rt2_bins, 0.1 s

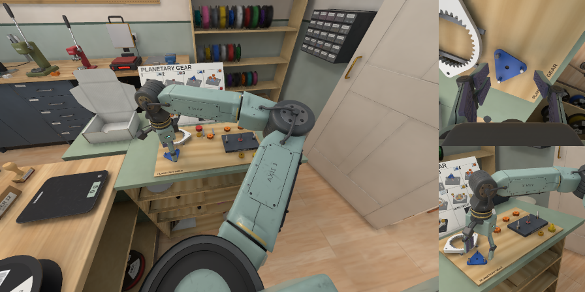R 681 67 58, 11 2 -99, -96 -27 -11, 75. Camera 235 -20 490, 69 -18 -70, -25 -97 0

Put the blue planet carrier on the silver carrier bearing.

0 129 128 121 128 133 128 95
